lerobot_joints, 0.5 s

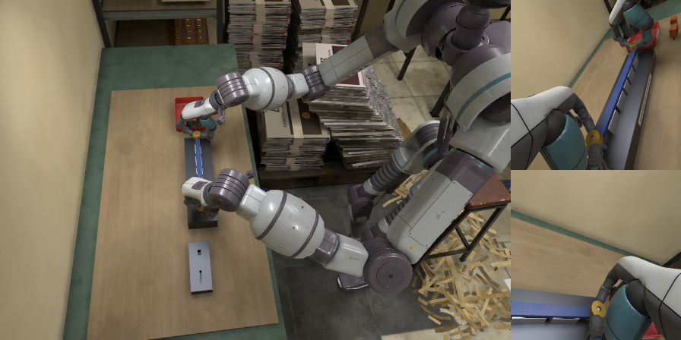R joints 48 17 -29 100 2 -98 53, 760 -141 84, 1 3 -100, 89 -45 -1, 10, tips 24 36 133, 26 78 134, 9 54 81. L joints 53 29 -30 92 52 -76 -15, 771 151 84, 1 2 -100, -72 70 0, 9, tips 25 -37 133, 26 -79 135, 9 -54 81. Torso joints 532. Camera 774 794 1126, -14 -59 -80, -99 16 6
{"right_j1.pos": 48.1, "right_j2.pos": 16.8, "right_j3.pos": -29.4, "right_j4.pos": 100.3, "right_j5.pos": 1.6, "right_j6.pos": -98.4, "right_j7.pos": 53.0, "right_grip.pos": 8, "right_thumb_x.pos": 23.6, "right_thumb_y.pos": 36.1, "right_thumb_z.pos": 133.0, "right_index_x.pos": 26.4, "right_index_y.pos": 78.0, "right_index_z.pos": 133.7, "right_middle_x.pos": 8.9, "right_middle_y.pos": 54.2, "right_middle_z.pos": 80.8, "left_j1.pos": 53.3, "left_j2.pos": 29.1, "left_j3.pos": -30.3, "left_j4.pos": 92.1, "left_j5.pos": 51.7, "left_j6.pos": -75.6, "left_j7.pos": -14.6, "left_grip.pos": 7, "left_thumb_x.pos": 24.9, "left_thumb_y.pos": -37.5, "left_thumb_z.pos": 132.8, "left_index_x.pos": 26.2, "left_index_y.pos": -79.3, "left_index_z.pos": 135.4, "left_middle_x.pos": 8.9, "left_middle_y.pos": -54.1, "left_middle_z.pos": 80.7, "t1.pos": 531.6}

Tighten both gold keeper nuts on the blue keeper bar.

{"right_j1.pos": 49.3, "right_j2.pos": 12.7, "right_j3.pos": -29.7, "right_j4.pos": 97.4, "right_j5.pos": -7.4, "right_j6.pos": -106.5, "right_j7.pos": 62.8, "right_grip.pos": 10, "right_thumb_x.pos": 23.1, "right_thumb_y.pos": 34.4, "right_thumb_z.pos": 133.2, "right_index_x.pos": 25.7, "right_index_y.pos": 79.9, "right_index_z.pos": 133.8, "right_middle_x.pos": 8.9, "right_middle_y.pos": 54.2, "right_middle_z.pos": 82.6, "left_j1.pos": 56.1, "left_j2.pos": 29.0, "left_j3.pos": -31.1, "left_j4.pos": 86.6, "left_j5.pos": 63.3, "left_j6.pos": -77.3, "left_j7.pos": -31.5, "left_grip.pos": 9, "left_thumb_x.pos": 24.3, "left_thumb_y.pos": -35.3, "left_thumb_z.pos": 132.7, "left_index_x.pos": 26.9, "left_index_y.pos": -80.2, "left_index_z.pos": 134.8, "left_middle_x.pos": 8.9, "left_middle_y.pos": -54.6, "left_middle_z.pos": 81.8, "t1.pos": 531.4}
